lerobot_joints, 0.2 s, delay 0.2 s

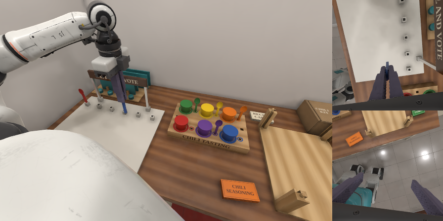R joints 156 55 -113 114 -44 106 -122, 299 -250 386, 0 0 -100, 0 -100 0, 128. L joints 76 92 -61 112 -84 104 -43, 337 469 198, 0 1 -100, 90 44 1, 8. Torso joints 371. Base. Head 43 42. Camera 131 56 527, 54 50 -67, 68 -74 0
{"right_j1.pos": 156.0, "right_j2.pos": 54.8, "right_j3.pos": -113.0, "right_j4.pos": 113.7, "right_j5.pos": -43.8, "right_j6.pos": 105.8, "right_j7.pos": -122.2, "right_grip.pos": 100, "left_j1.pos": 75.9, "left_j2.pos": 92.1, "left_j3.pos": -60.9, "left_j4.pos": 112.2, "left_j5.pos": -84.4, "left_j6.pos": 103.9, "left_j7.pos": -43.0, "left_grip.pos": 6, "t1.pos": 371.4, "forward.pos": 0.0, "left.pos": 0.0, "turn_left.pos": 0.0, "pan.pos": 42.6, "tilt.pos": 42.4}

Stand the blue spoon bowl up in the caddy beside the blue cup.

{"right_j1.pos": 155.9, "right_j2.pos": 54.9, "right_j3.pos": -113.0, "right_j4.pos": 113.8, "right_j5.pos": -43.9, "right_j6.pos": 105.7, "right_j7.pos": -122.2, "right_grip.pos": 100, "left_j1.pos": 80.1, "left_j2.pos": 76.3, "left_j3.pos": -63.3, "left_j4.pos": 115.8, "left_j5.pos": -84.6, "left_j6.pos": 106.5, "left_j7.pos": -24.2, "left_grip.pos": 4, "t1.pos": 371.8, "forward.pos": 0.0, "left.pos": 0.0, "turn_left.pos": 0.0, "pan.pos": 42.5, "tilt.pos": 42.4}
